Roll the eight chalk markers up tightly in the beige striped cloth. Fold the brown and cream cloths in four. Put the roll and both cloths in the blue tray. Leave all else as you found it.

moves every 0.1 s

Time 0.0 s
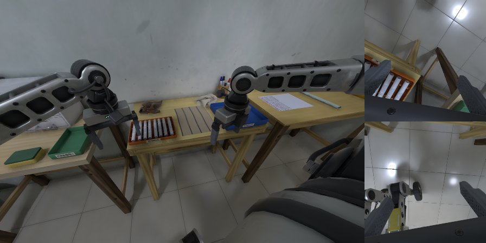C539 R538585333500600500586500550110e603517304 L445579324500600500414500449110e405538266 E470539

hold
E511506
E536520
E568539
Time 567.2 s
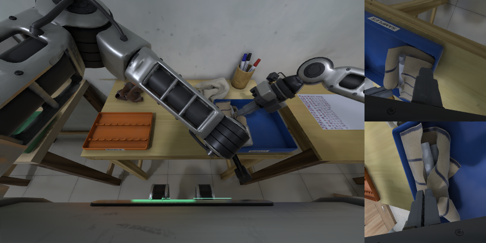C556 R553592320444583500583556499001e624536261 L537595295535586537407538500000e460520307 E500556

R497499500
R498499500
R498499500500500499500
R498499500
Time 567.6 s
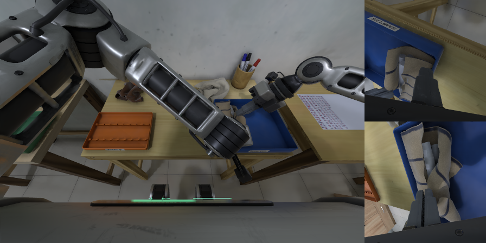C556 R552592320445583500583555500001e624536262 L537595295535586537407538500000e460520307 E500556

R498499500
R498499500500500499500
R498499500
R498499500
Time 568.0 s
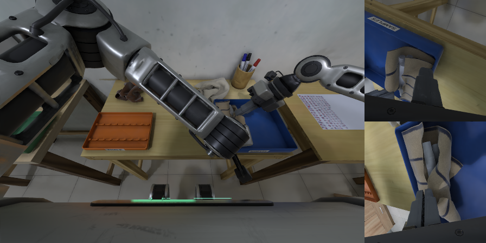C556 R551591320446584500584554500001e623536262 L537595295535586537407538500000e460520307 E500556

R498500500
R498499500500500499500
R498499500
R498499500
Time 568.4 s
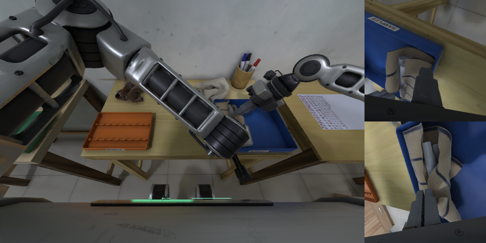C556 R551591320447585500585553500001e623536263 L537595295535586537407538500000e460520307 E500556

hold
hold
hold
hold
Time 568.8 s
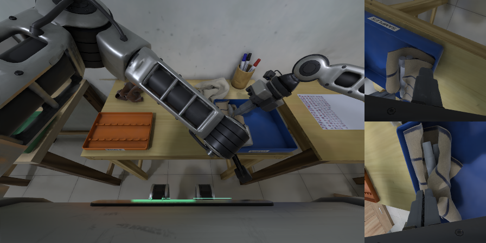C556 R550591320447585500585553500001e623536263 L537595295535586537407538500000e460520307 E500556

hold
hold
hold
hold
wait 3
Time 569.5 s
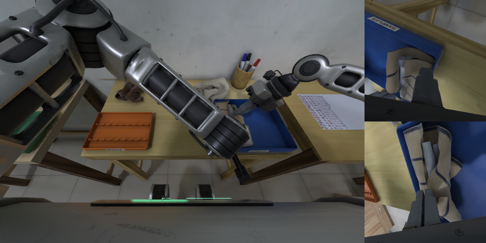C556 R550591320447585500585553500001e623536263 L537595295535586537407538500000e460520307 E500556

hold
hold
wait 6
R499499500
hold
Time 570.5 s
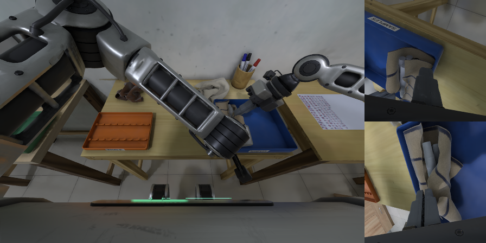C556 R550591320447585500585553500001e623536263 L537595295535586537407538500000e460520307 E500556

R499498500
R499498500
R499498500
R499498500
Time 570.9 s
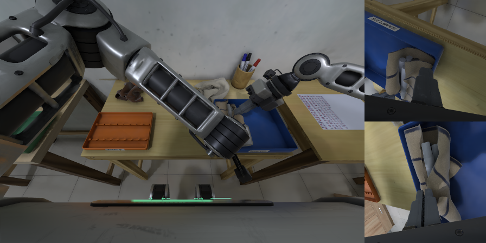C556 R550590320447585500585553500001e623536263 L537595295535586537407538500000e460520307 E500556

R498498500
hold
R499499500
R499498500
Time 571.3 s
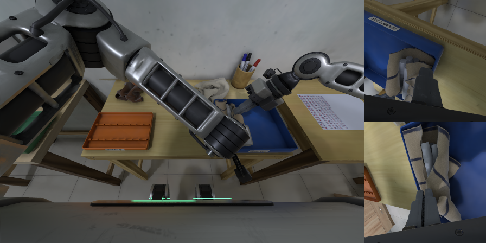C556 R549590320447585500585553500001e623536264 L537595295535586537407538500000e460520307 E500556

R499498500
R499498500
hold
R499499500
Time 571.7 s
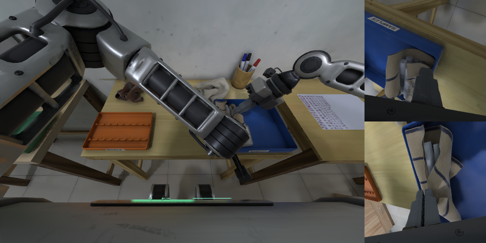C556 R549589320447585500585553500001e623536264 L537595295535586537407538500000e460520307 E500556

R499499500
hold
hold
hold
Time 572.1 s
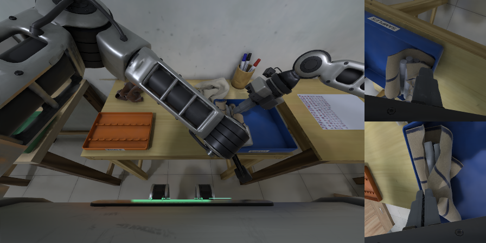C556 R549588320447585500585553500001e623536264 L537595295535586537407538500000e460520307 E500556

hold
hold
hold
hold
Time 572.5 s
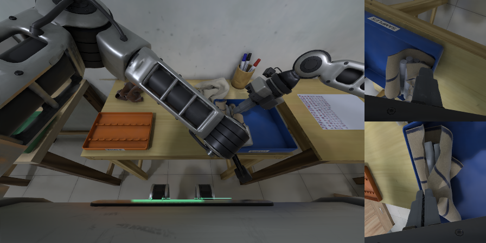C556 R549588320447585500585553500001e623536264 L537595295535586537407538500000e460520307 E500556

hold
hold
hold
hold
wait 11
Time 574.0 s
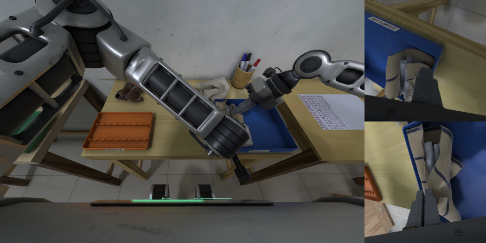C556 R549588320447585500585553500001e623536264 L537595295535586537407538500000e460520307 E500556

hold
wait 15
R500499500
R499499500
R499498500
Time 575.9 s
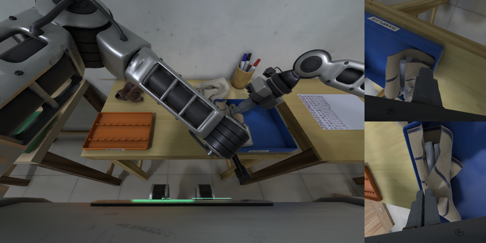C556 R549588320447585500585553500001e623536264 L537595295535586537407538500000e460520307 E500556

R498498500
hold
R499499500
R499498500
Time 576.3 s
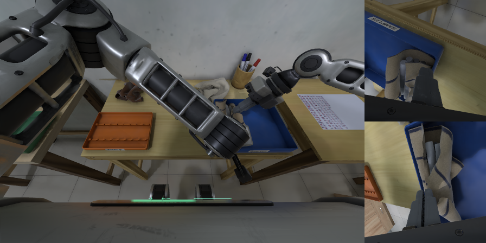C556 R548588320447585500585553500001e623536264 L537595295535586537407538500000e460520307 E500556

hold
R499499500
R498499500
hold
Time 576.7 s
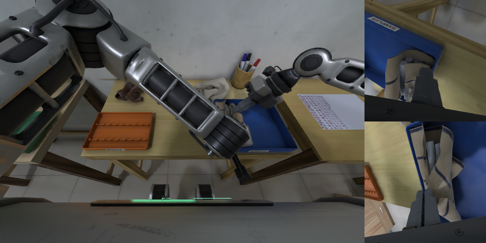C556 R547587320447585500585553500001e622536264 L537595295535586537407538500000e460520307 E500556

hold
hold
hold
hold
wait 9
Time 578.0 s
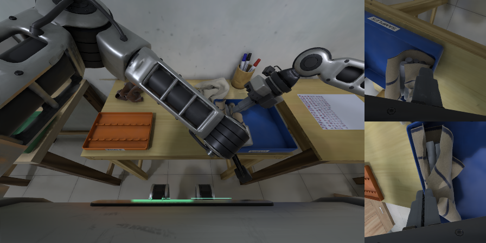C556 R547587320447585500585553500001e622536265 L537595295535586537407538500000e460520307 E500556

hold
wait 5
R500501500
R500502500
R499502500
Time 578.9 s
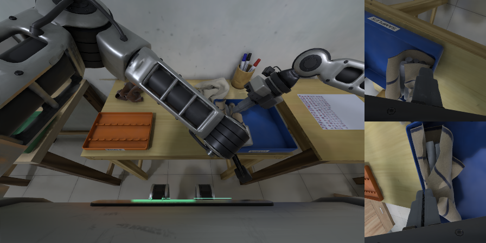C556 R547588320447585500585553500001e622536265 L537595295535586537407538500000e460520307 E500556

R499502500
R499502500500500501500
R500502500
R500502500
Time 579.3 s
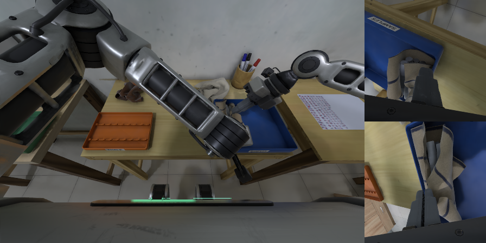C556 R547588320446584500584554500001e622536265 L537595295535586537407538500000e460520307 E500556

R499502500
R499502500
R500502500500500501500
R500502500
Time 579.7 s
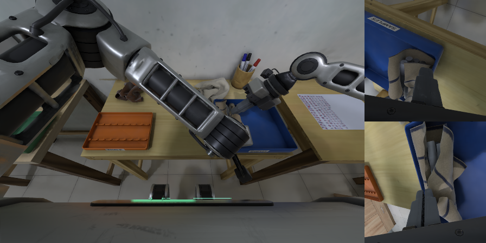C556 R547589320445584500584555500001e622537265 L537595295535586537407538500000e460520307 E500556

R499502500
R499502500
R499502500
R499502500
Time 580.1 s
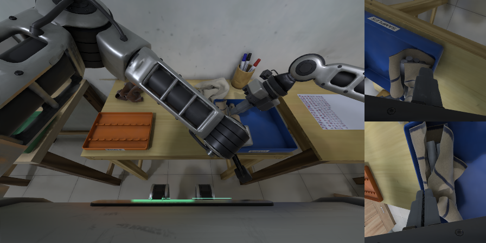C556 R547590320445584500584555500001e622537265 L537595295535586537407538500000e460520307 E500556

R499502500500500501500
R500502500
R500502500
R499502500
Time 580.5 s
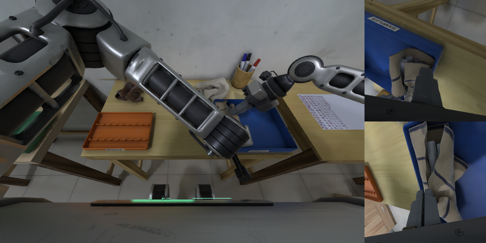C556 R546591320445583500583555500001e622537265 L537595295535586537407538500000e460520307 E500556

R499502500
R499502500
R500501500500500501500
hold
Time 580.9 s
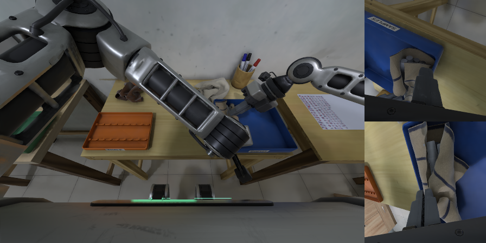C556 R546592320444583500583556500001e622538265 L537595295535586537407538500000e460520307 E500556

R500500500
hold
hold
hold
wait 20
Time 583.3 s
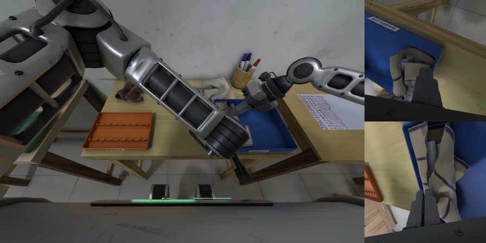C556 R546592320444583500583556500001e622538265 L537595295535586537407538500000e460520307 E500556

hold
hold
hold
hold
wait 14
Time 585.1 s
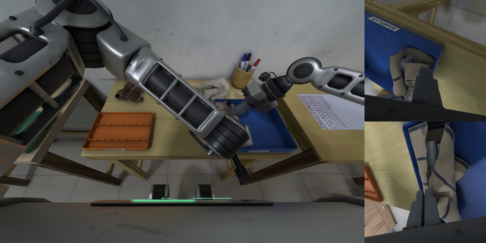C556 R546592320444583500583556500001e622538265 L537595295535586537407538500000e460520307 E500556

hold
hold
hold
hold
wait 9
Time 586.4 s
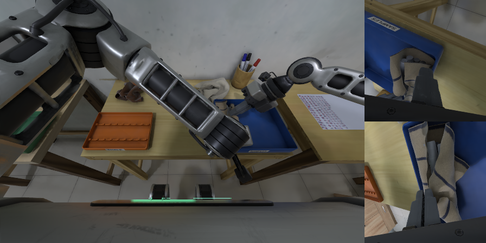C556 R546592320444583500583556500002e622538265 L537595295535586537407538500000e460520307 E500556

hold
hold
hold
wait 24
R499500500
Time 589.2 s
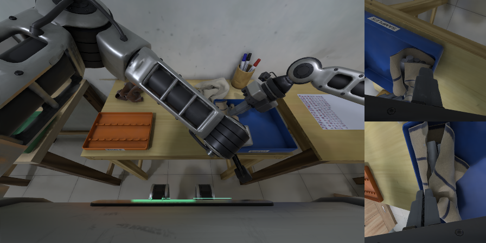C556 R546592320444583500583556500002e622538265 L537595295535586537407538500000e460520307 E500556

R498501500
R497501500500500499500
R497501500
R497501500
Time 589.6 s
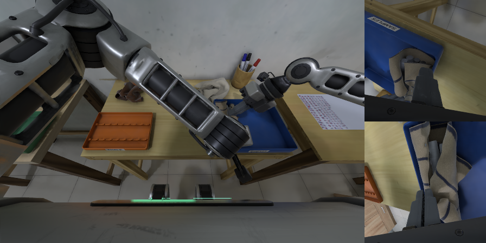C556 R545592321445583500583555500002e622538265 L537595295535586537407538500000e460520307 E500556

R498501500
R498501500
R498501500
R498502500500500499500
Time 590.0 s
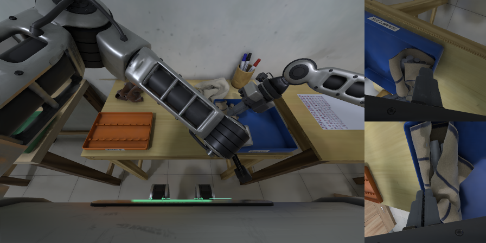C556 R544593320445583500583555500002e621538266 L537595295535586537407538500000e460520307 E500556

R498501500
R498501500
R498501500
R498501500
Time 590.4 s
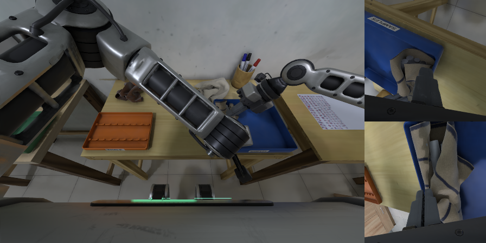C556 R543593320446584500584554500002e621539267 L537595295535586537407538500000e460520307 E500556

R498501500
R498502500e499498502
R498502500500500499500e499497503
R498501500
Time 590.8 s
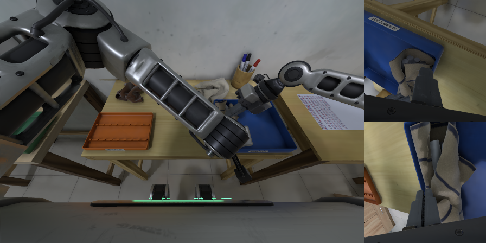C556 R544591317446584500584554501002e623535264 L539592291535586538407538499000e462516303 E500556

R498501500
hold
R499501500
R498502500
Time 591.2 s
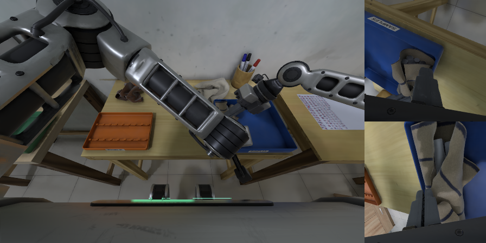C556 R544591317446584500584554501001e623535265 L539592291535586538407538499000e462516303 E500556

hold
R499501500500501499500
R499501500
hold
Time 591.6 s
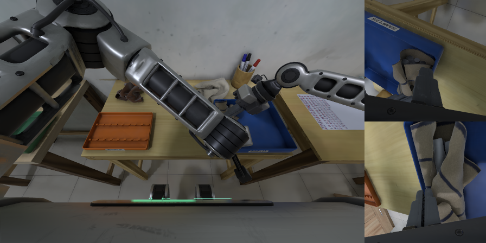C556 R543592317447585500585553500001e622535265 L539592291535586538407538499000e462516303 E500556

hold
hold
hold
hold
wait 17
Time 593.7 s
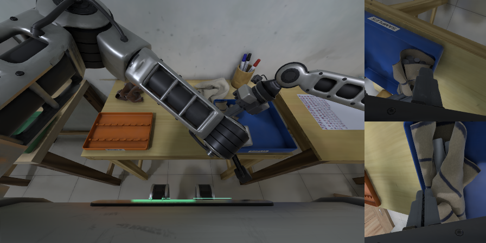C556 R543592317447585500585553500001e622535265 L539592291535586538407538499000e462516303 E500556

hold
hold
hold
hold
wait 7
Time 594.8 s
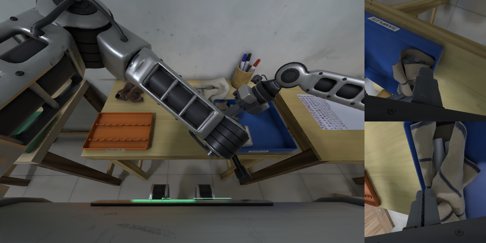C556 R543592317447585500585553500001e622535265 L539592291535586538407538499000e462516303 E500556

hold
hold
hold
hold
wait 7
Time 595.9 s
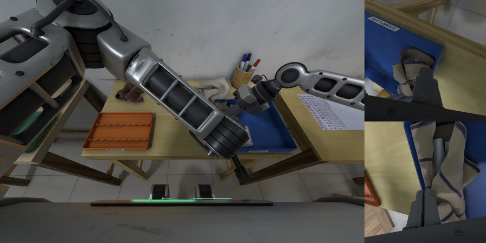C556 R543592317447585500585553500001e622535265 L539592291535586538407538499000e462516303 E500556

hold
hold
hold
hold
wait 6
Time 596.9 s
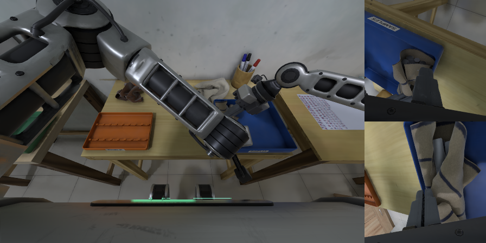C556 R543592317447585500585553500001e622535265 L539592291535586538407538499000e462516303 E500556

hold
hold
hold
hold
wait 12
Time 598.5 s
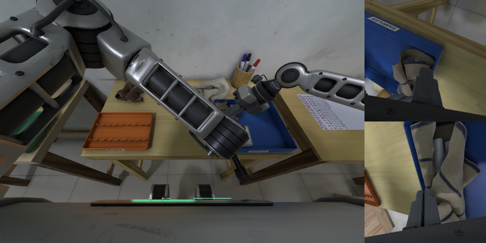C556 R543592317447585500585553500001e622535265 L539592291535586538407538499000e462516303 E500556

hold
hold
hold
hold
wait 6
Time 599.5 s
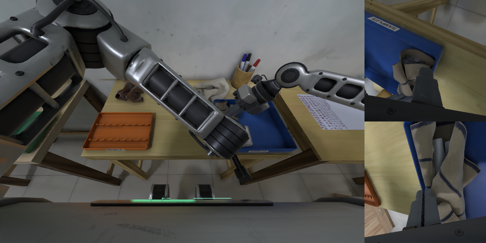C556 R543592317447585500585553500001e622535265 L539592291535586538407538499000e462516303 E500556

R499501500
hold
R499501500
R498501500
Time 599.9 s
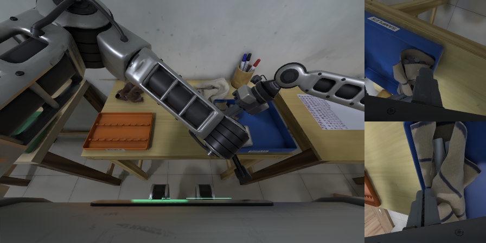C556 R543592317447585500585553500001e622535266 L539592291535586538407538499000e462516303 E500556

hold
R498501500
R499502500
R499502500
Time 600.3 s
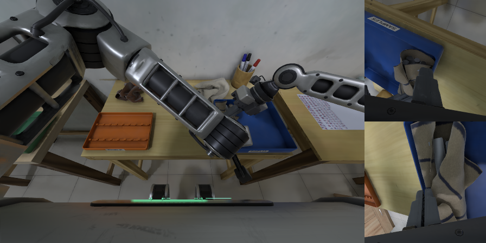C556 R542593317447585500585553500001e622536266 L539592291535586538407538499000e462516303 E500556

R499501500
R499501500
R499501500
R499501500
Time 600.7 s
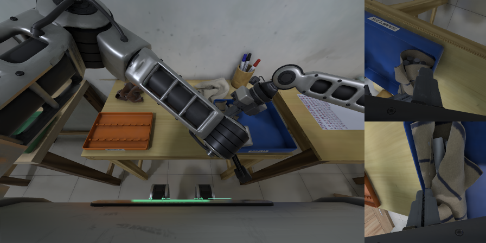C556 R542593317447585500585553500001e622536266 L539592291535586538407538499000e462516303 E500556

R499502500
R499502500
hold
R499501500
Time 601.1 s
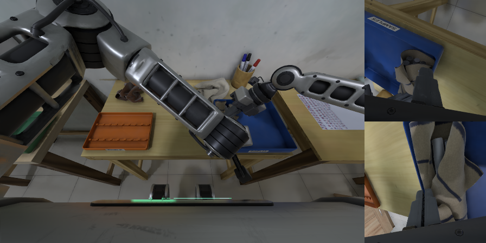C556 R541593317447585500585553500001e621536266 L539592291535586538407538499000e462516303 E500556

R499502500
hold
R499502500
hold
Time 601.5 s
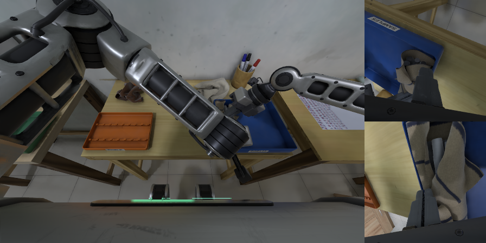C556 R541594317447585500585553500001e621536267 L539592291535586538407538499000e462516303 E500556

hold
hold
R500500500
hold
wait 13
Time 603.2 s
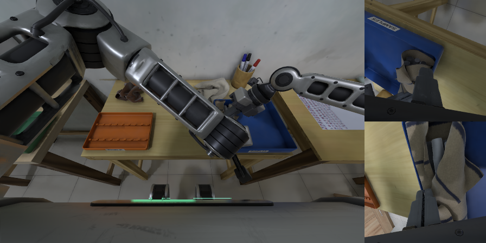C556 R541594317447585500585553500001e621536267 L539592291535586538407538499000e462516303 E500556

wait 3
R501500500
hold
R501500500
hold
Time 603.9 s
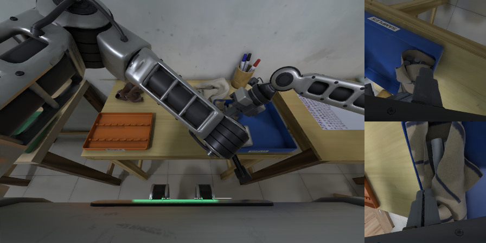C556 R541594317447585500585553500001e621536267 L539592291535586538407538499000e462516303 E500556

R501500500
hold
R501500500
R501500500
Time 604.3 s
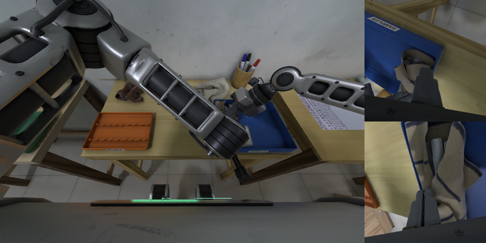C556 R542594317447585500585553500001e621536266 L539592291535586538407538499000e462516303 E500556

R501500500
R501500500
hold
R501500500
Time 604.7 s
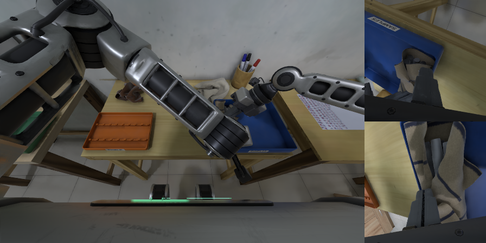C556 R542594317447585500585553500001e622536266 L539592291535586538407538499000e462516303 E500556

hold
R501500500
hold
hold
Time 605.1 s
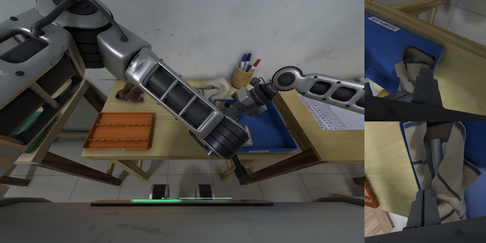C556 R543594317447585500585553500001e622536266 L539592291535586538407538499000e462516303 E500556

hold
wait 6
R501500500
hold
hold
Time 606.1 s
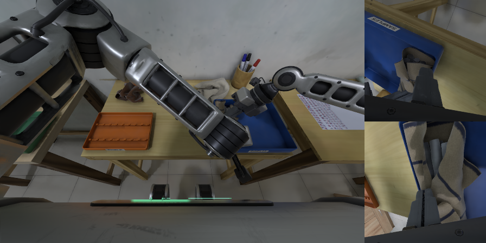C556 R543594317447585500585553500001e622536266 L539592291535586538407538499000e462516303 E500556

R501500500
hold
R501500500
R501500500
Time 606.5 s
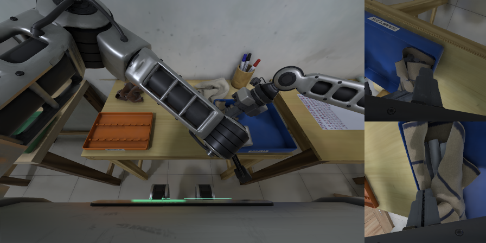C556 R543594317447585500585553500001e622536265 L539592291535586538407538499000e462516303 E500556

hold
R501500500
hold
R501500500
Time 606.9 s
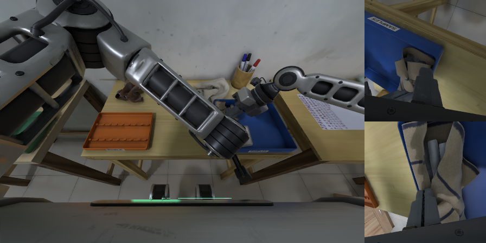C556 R544594317447585500585553500001e622536265 L539592291535586538407538499000e462516303 E500556

R501500500
R501500500
hold
hold
